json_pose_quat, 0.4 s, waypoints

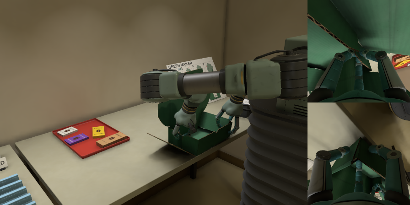R 433 -115 833, 30 1 -95, -26 96 -7, 44, tips 0 -33 146, 32 18 145, -17 11 145. L 515 114 831, 34 2 -94, -6 100 0, 0, tips 0 8 145, 2 -5 145, -8 -4 145. Base. Camera -221 874 1367, 72 -61 -33, -65 -76 -3
{"right": {"position": [0.433, -0.115, 0.833], "rotation": [0.150, -0.136, 0.979, -0.017], "gripper": 0.044, "thumb": [0.000, -0.033, 0.146], "index": [0.032, 0.018, 0.145], "middle": [-0.017, 0.011, 0.145]}, "left": {"position": [0.515, 0.114, 0.831], "rotation": [0.173, -0.028, 0.985, 0.005], "gripper": 0.000, "thumb": [0.000, 0.008, 0.145], "index": [0.002, -0.005, 0.145], "middle": [-0.008, -0.004, 0.145]}, "base": [0.000, 0.000, 0.000]}

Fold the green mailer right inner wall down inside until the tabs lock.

{"right": {"position": [0.432, -0.120, 0.826], "rotation": [0.145, -0.205, 0.968, -0.030], "gripper": 0.030, "index": [0.031, 0.018, 0.146], "middle": [-0.013, 0.007, 0.144]}, "left": {"position": [0.512, 0.116, 0.818], "rotation": [0.164, -0.031, 0.986, 0.007], "gripper": 0.023, "thumb": [0.000, -0.012, 0.132], "index": [-0.022, 0.012, 0.123], "middle": [0.019, 0.011, 0.124]}}
